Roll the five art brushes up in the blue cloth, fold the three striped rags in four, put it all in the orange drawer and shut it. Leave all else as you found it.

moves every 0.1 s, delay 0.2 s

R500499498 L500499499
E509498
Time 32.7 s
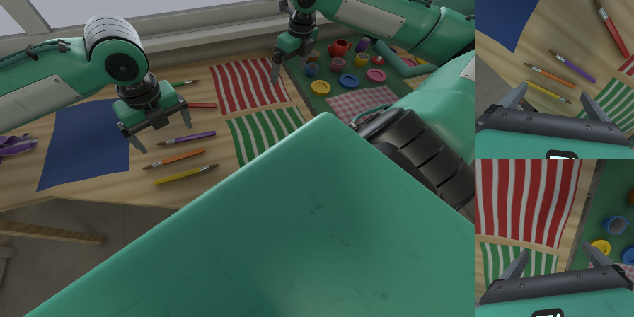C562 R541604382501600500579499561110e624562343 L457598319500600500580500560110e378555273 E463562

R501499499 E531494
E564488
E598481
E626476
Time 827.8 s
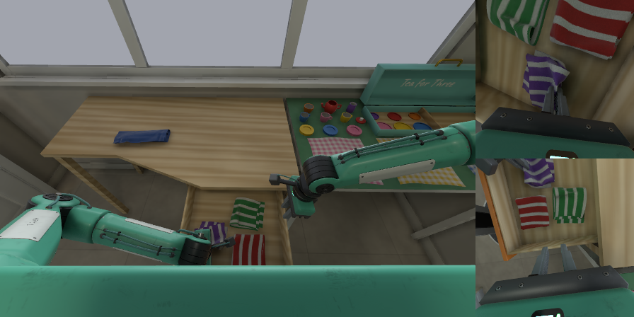C552 R538650312479598496499504600025e634556310 L474689298501595531507531405005e384617296 E500552

hold
L500500499501500500510
L500500499501500500503
L500499499500500500500
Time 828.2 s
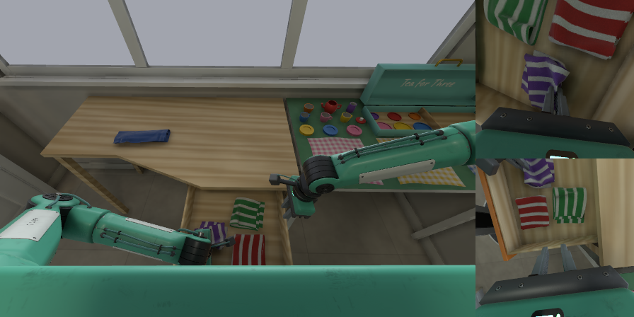C552 R538650312479598496499504600025e634556310 L474689298501595531507531405015e384617296 E500552

L500499499500500500494
L499499499500500500506
hold
hold
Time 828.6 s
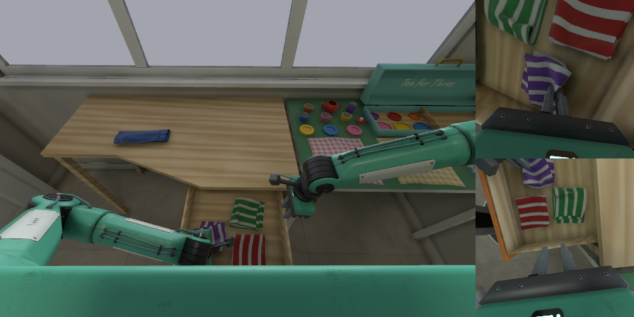C552 R538650312479598496499504600025e634556310 L474689298501595531507531405013e384617296 E500552

L500500499500500500497
hold
hold
L500499499500500500503
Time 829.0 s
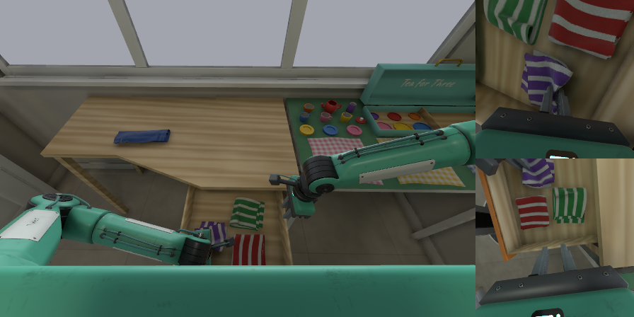C552 R538650312479598496499504600025e634556310 L473689298501595531507531405009e384617296 E500552

hold
L500499499500500500508
hold
hold
hold
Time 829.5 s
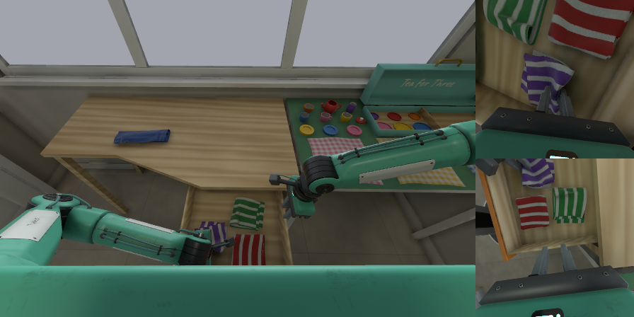C552 R538650312479598496499504600025e634556310 L474689298501595531507531405018e384617296 E500552

L500499499500500500506
L500499498
L500499497
L500497496
L500494495
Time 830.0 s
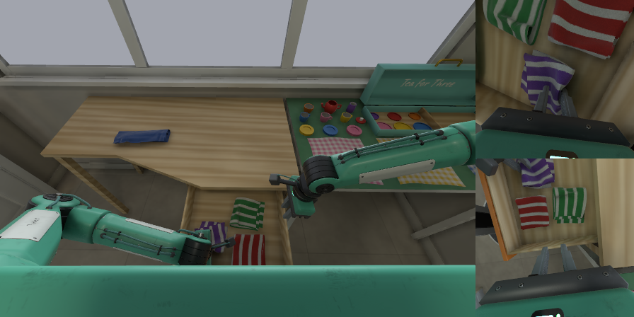C552 R538650312479598496499504600025e634556310 L474689297501595531507530405024e384617296 E500552

L500491494
L499489495500500500504e499496503
L499487496e499495504
L499486497e498495503
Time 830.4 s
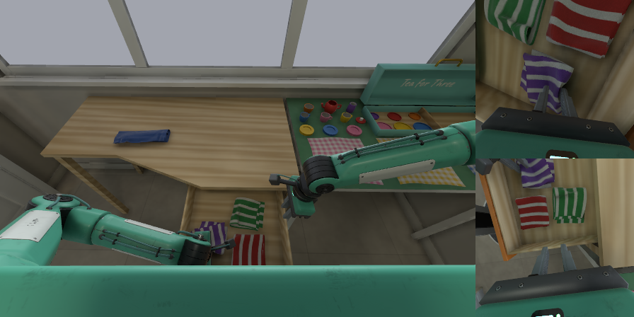C552 R538650312479598496499504600025e634556310 L474686295501595531507530405026e384617296 E500552

L498486498499500499500e496494502
L497484499498500498500
L495483499496501497500
L494481499494501497500
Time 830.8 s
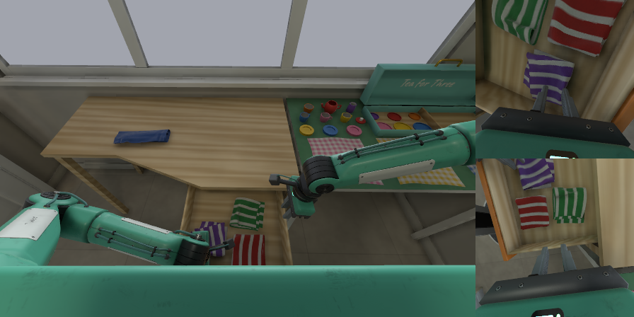C552 R538650312479598496499504600025e634556310 L473680295502596529508529405028e382614297 E500552

L492480499493501496500
L492479500493500496500
L491480499493501496500
L491481500493501496500
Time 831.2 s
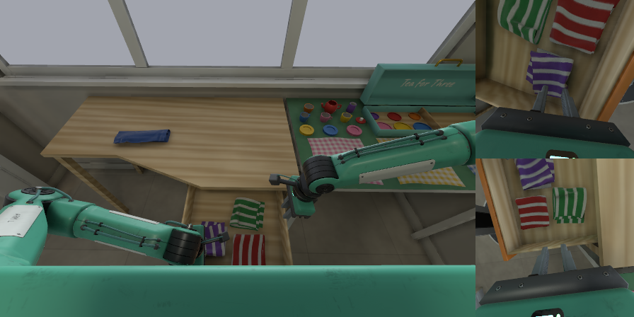C552 R538650312479598496499504600025e634556310 L470673294507597521508521403028e375607296 E500552

L490482499494501496500
L490483501495501497500
L489484502496501497500
L487484505496501497500
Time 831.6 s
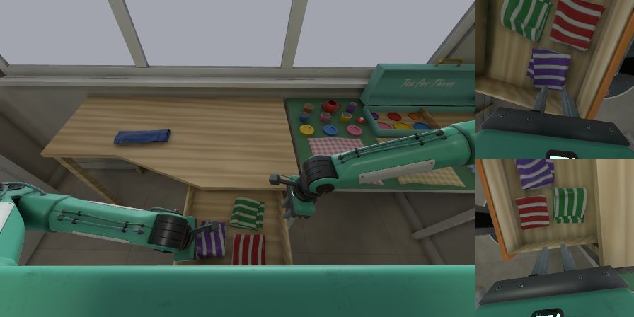C552 R539650312479598496499504600025e634556310 L466664295513598511507510401028e367599294 E500552

L486484508496501497500
L485484511496501498500
L484485513497501498500
L485486513497501498500
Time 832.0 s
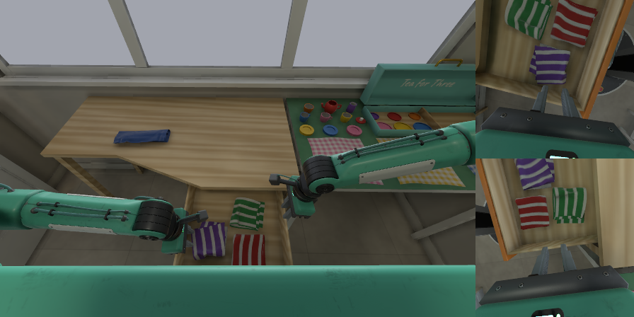C552 R539650312479598496499504600025e634556310 L461659297517598506506505400028e360590290 E500552

L487488512498501498500e488479492
L489490510498501498500
L492494507
L496496504
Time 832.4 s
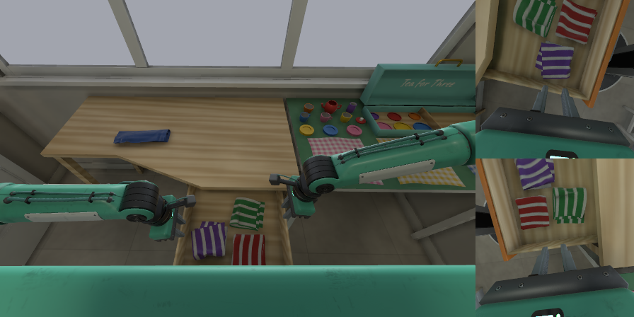C552 R539650312479598496499504600025e634556310 L455653303520598502505501400028e354581286 E500552

L499498501500501500500
hold
L500499499500500500500
hold
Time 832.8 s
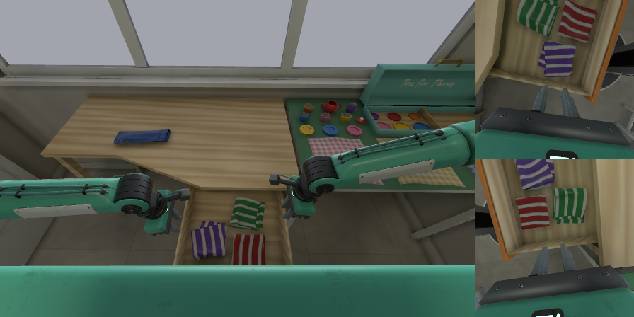C552 R539650312479598496499504600025e634556310 L454652304521598501504500400028e354580285 E500552

L501500500500498501500
L502501502500496502500
L504501504499492503500
L505502505499489504500
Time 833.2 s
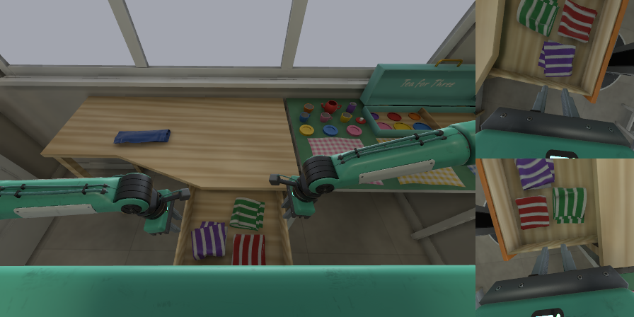C552 R539650312479598496499503600025e634556310 L454652305520598501506500400028e354581286 E500552

L506503505498488504500
L506504506498486505500
L506504507498484505500
L507505508499483505500
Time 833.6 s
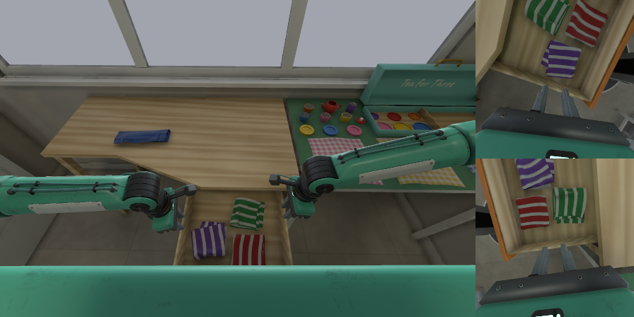C552 R539650312479598496499504600025e634556310 L456654308513599501524498403028e359584291 E500552

L507505508499483505500
L508505507498483505500
L508506507498482505500
L507506507498482505500
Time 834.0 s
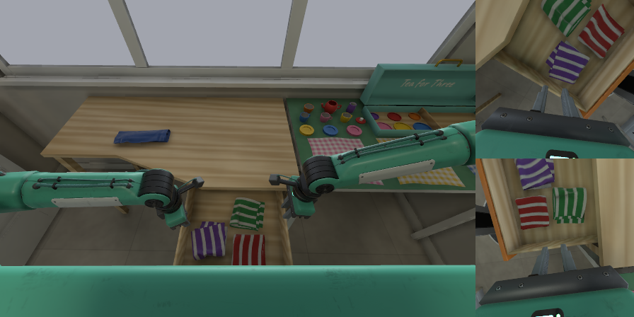C552 R539650312479598496499504600025e634556310 L459656311507600502544499410028e365589297 E500552

L506507506499483504500
L506507505499484502500e511507508
L506507504500485501500
L506506504500486501500
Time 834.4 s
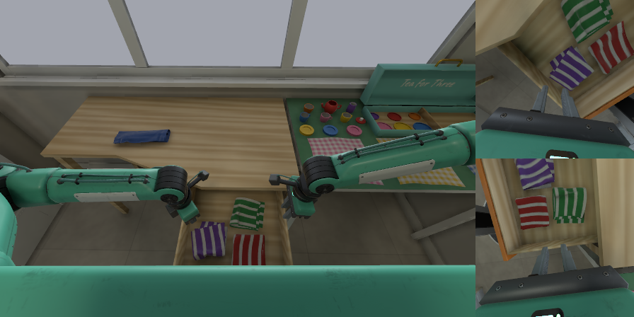C552 R538650312479598496499504600025e634556310 L461659313500600500565500424028e370593301 E500552

L505507503500486500500
L505509503500486500500
L505510502500485500500
L506510502500485500500
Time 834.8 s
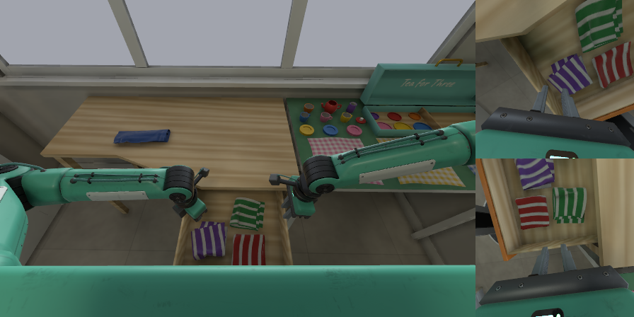C552 R539650312479598496499504600025e634556310 L464662316500600500581500442028e373596302 E500552

L506511502500485500500
L505512503500486500500
L505512502500486500500
L505512502501487500500
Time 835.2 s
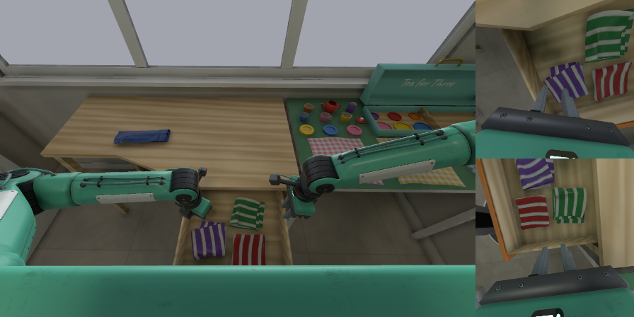C552 R539650312479598496499504600025e634556310 L466666317499600499591500458028e376601302 E500552

L505513501501487500500
L504513501500488500500e505508499
L504513501500489499500e505507499
L503512501500490499500
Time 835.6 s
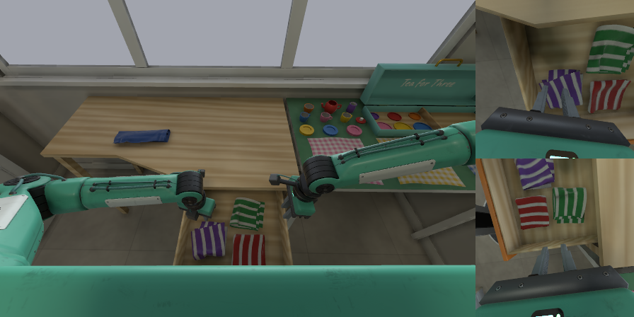C552 R539650312479598496499504600025e634556310 L468673318499600500598501478028e378606301 E500552

L502512500500491500500
L502512501501492500500
L501513500501494500500
L501513500500495500500
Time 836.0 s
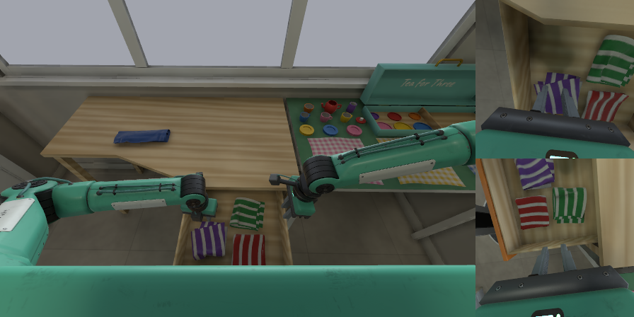C552 R539650312479598496499504600025e634556310 L469677318500600499600500490028e380609300 E500552

L501513500500496500500
L500514500500496500500
L500512499500497500500
L500509500500498500500
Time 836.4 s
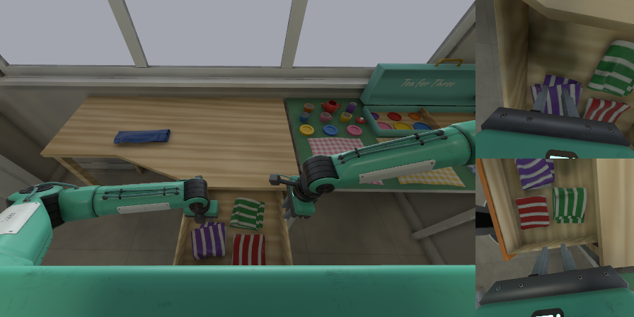C552 R538650312479598496499504600025e634556310 L470683319500600500600500497028e381612298 E500552

L500505500
L500502499500499500500
hold
hold
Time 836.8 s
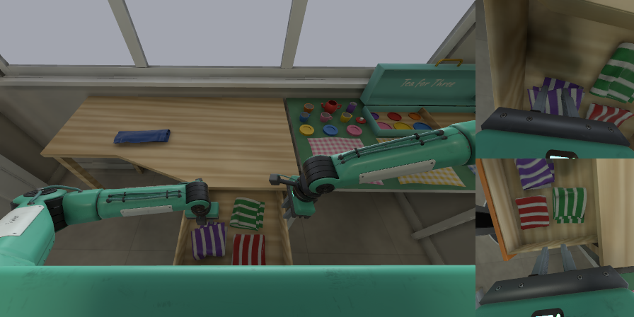C552 R538650312479598496499504600025e634556310 L470687319500600499600500500028e382613298 E500552

hold
L500500500501500500497
L499502501
L499504501
L498505501
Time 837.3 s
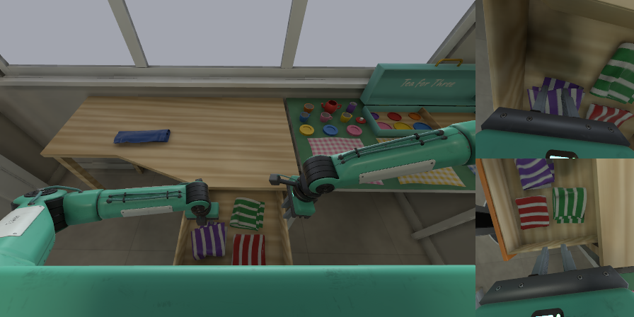C552 R538650312479598496499504600025e634556310 L470687319500600500600500501025e382613297 E500552

L499506500
L499505500
L499505500
L499505500
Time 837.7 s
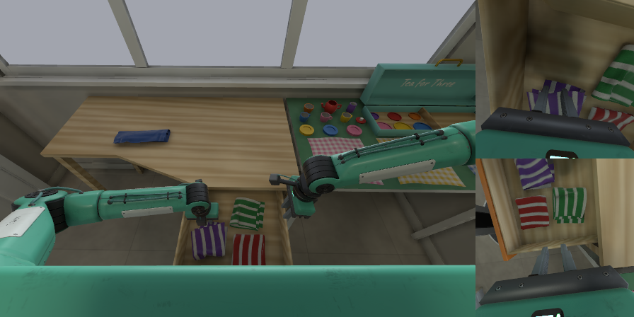C552 R539650312479598496499504600025e634556310 L469690320500600500600500501025e382614297 E500552

L499505500
L500504500
L500504499
L500504499
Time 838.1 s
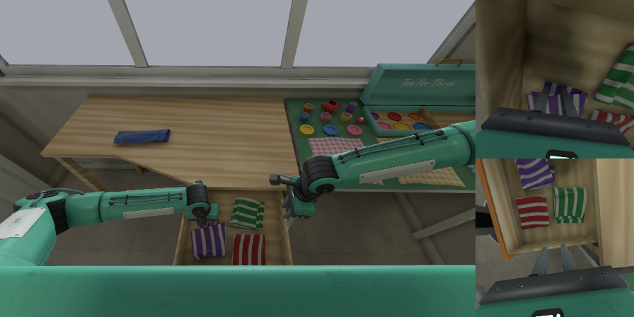C552 R539650312479598496499504600025e634556310 L469692320500600500600500501025e382615297 E500552

L500503499
L500502499
L500502499
L500502500500500500497e501498503
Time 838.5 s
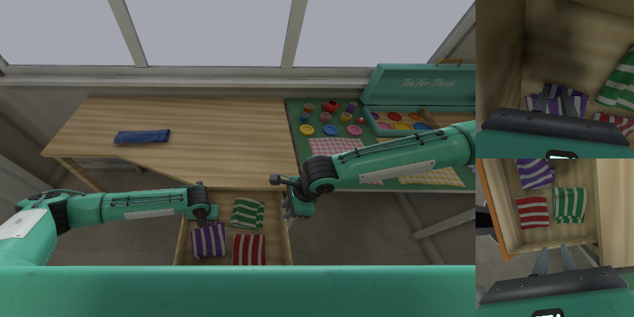C552 R538650312479598496499504600025e634556310 L469694320500600500600500501025e383616296 E500552

L500501500500500500496
L500500500
L500500499500500500503
hold
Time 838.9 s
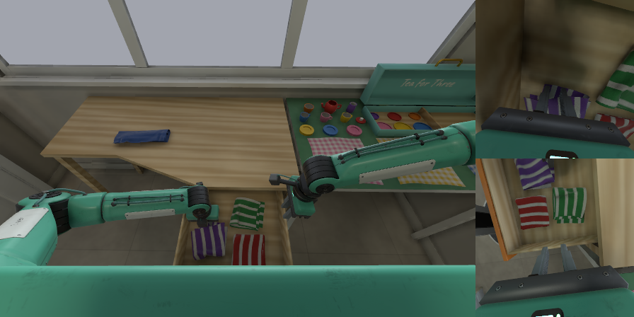C552 R538650312479598496499504600025e634556310 L469695320500600500600500501021e383615297 E500552

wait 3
L500500499
L500501499
L499502499
L499502499
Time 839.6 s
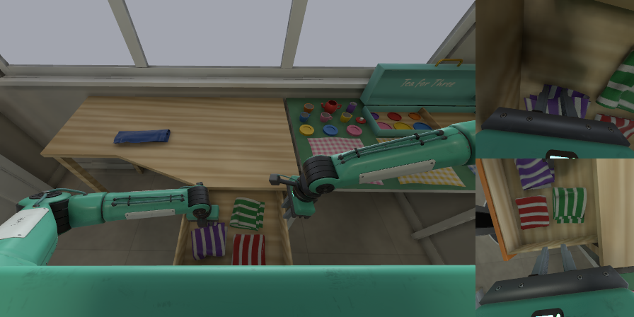C552 R538650312479598496499504600025e634556310 L469695320500600500600500501024e383615297 E500552

L500502499
L500503499
hold
hold
L499502499500500500494
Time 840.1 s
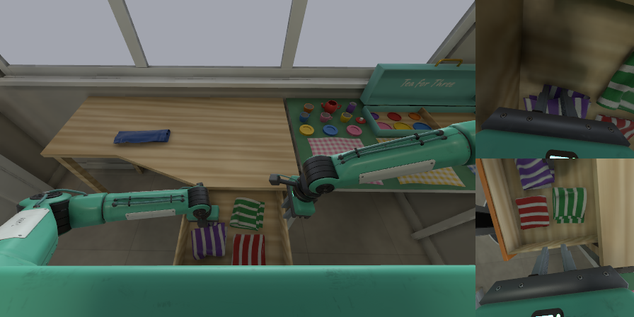C552 R538650312479598496499503600025e634556310 L469695320500600500600500501024e383616297 E500552

hold
hold
hold
L499502499500500500493
hold
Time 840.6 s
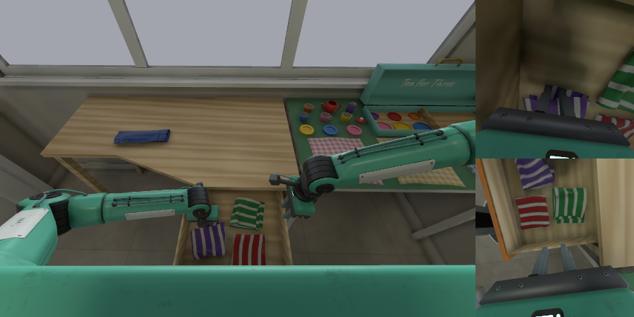C552 R538650312479598496499504600025e634556310 L469695320500600500600500501019e383615297 E500552

hold
hold
L499502499500500501496
hold
hold
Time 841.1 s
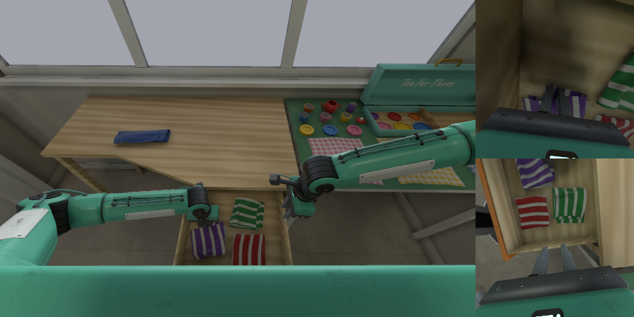C552 R538650312479598496499504600025e634556310 L469695320501600500600499501007e383616297 E500552

hold
L499501499500500500495
hold
L499502499
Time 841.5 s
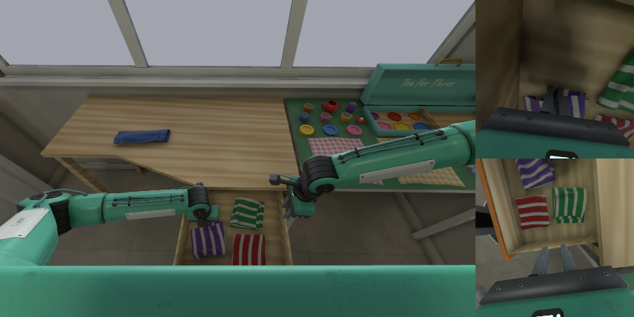C552 R538650312479598496499503600025e634556310 L469695320500600500600500501002e383616297 E500552

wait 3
L499499499
L499496499
L500492499
L500489499501500500500
L500486498
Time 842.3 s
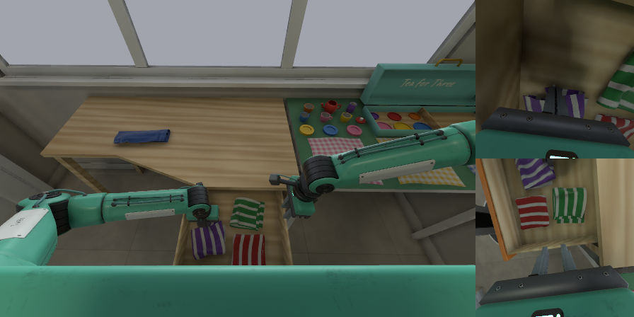C552 R539650312479598496499504600025e634556310 L469694320500600500600500501002e383615297 E500552

L499485498
L499484498
L500484497
L500483497
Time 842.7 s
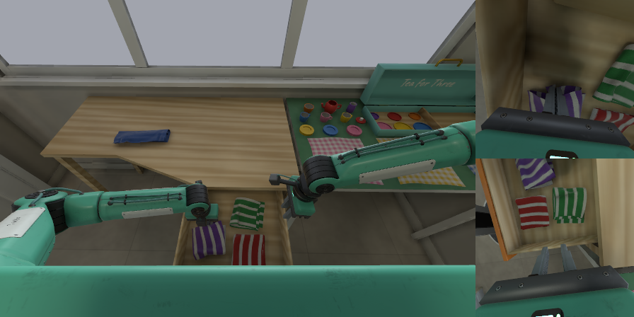C552 R538649312479598496499504600025e634556310 L469689319500600500600500501002e381613297 E500552

L500482496
L500480496
L500479495
L500477495500500501500e498490507
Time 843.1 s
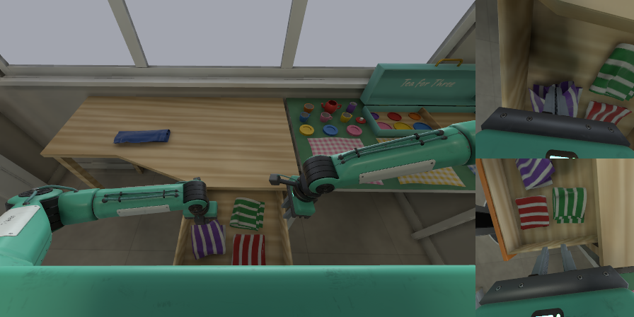C552 R539650312479598496499504600025e634556310 L469681318500600500600500501002e380611298 E500552

L500476494
L500476494
L499477493
L499478494
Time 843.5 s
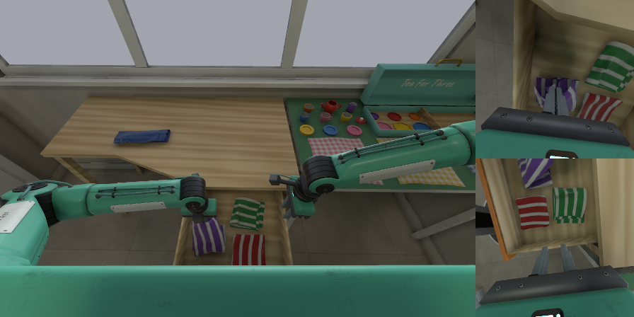C552 R538650312479598496499504600025e634556310 L469671316499600501600501501002e379608299 E500552

L500479494
L501482495
L500485496
L500489497
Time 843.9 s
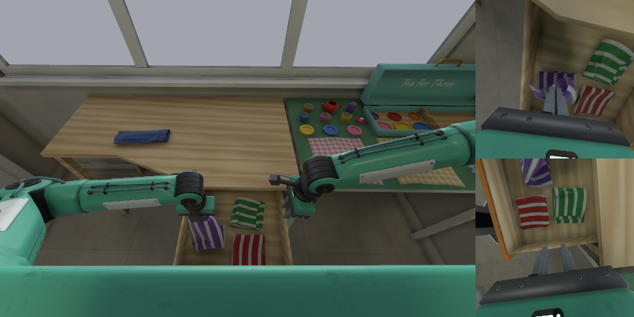C552 R539650312479598496499504600025e634556310 L469663314499600501600501501002e378605301 E500552

L499493498
L500496498
hold
hold
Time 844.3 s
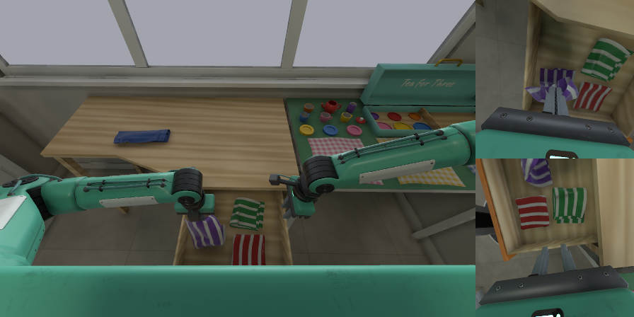C552 R539650312479598496499504600025e634556310 L469660313499600500600501501002e378604301 E500552

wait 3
L500496499
L500491499
L500486498
L499483498
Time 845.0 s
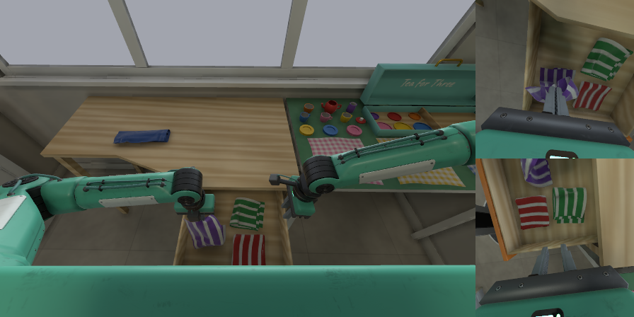C552 R539650312479598496499504600025e634556310 L469659313499600500600501501002e378604301 E500552

L499481498
L500479498
L500477498e500489508
L500476498
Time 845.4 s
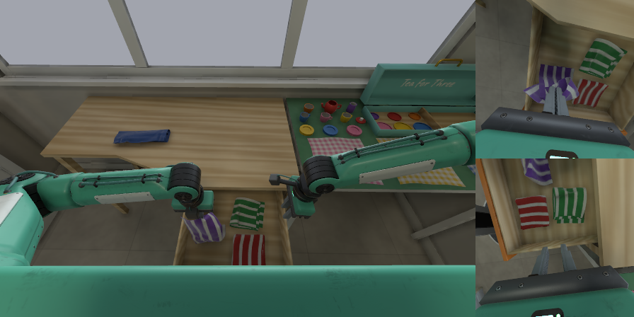C552 R539650312479598496499504600025e634556310 L469652312500600501600500501002e378602303 E500552

L500475498
L500475498
L500476498
L500476499
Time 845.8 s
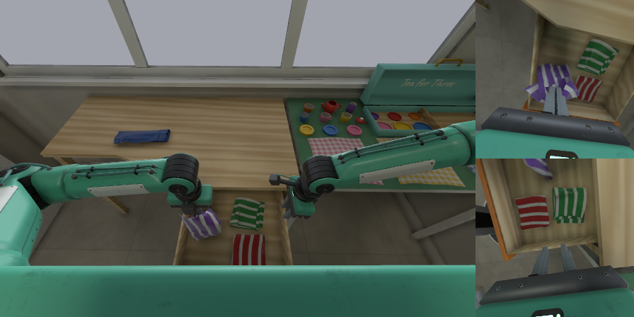C552 R538650312479598496499504600025e634556310 L469641312500600501600500501002e378597306 E500552

L500477500
L500477501
L500476503e500478511
L500474506e499469513
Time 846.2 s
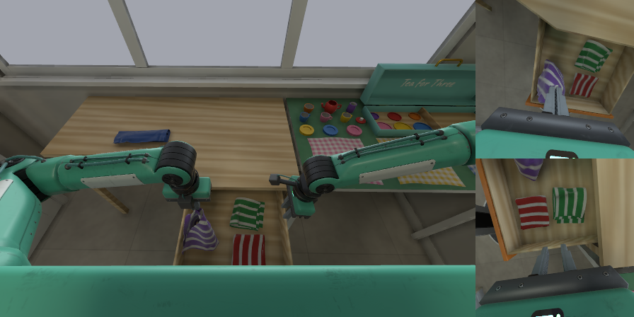C552 R538650312479598496499504600025e634556310 L469632312500600501600500501002e379593309 E500552

L500472508e500471512
L501472509e502471511
L501472511e501468510
L502471512e502471509
